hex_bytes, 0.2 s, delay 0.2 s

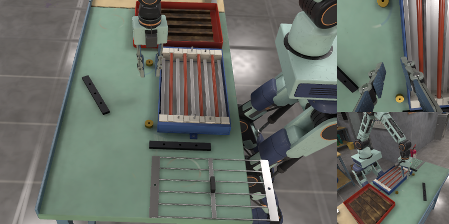R -24 845 919, 0 100 0, 99 0 13, 34. Base. Camera 941, 3 75 66, 100 -4 0

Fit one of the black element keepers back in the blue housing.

8395C88057FE7F66D6C09800800800
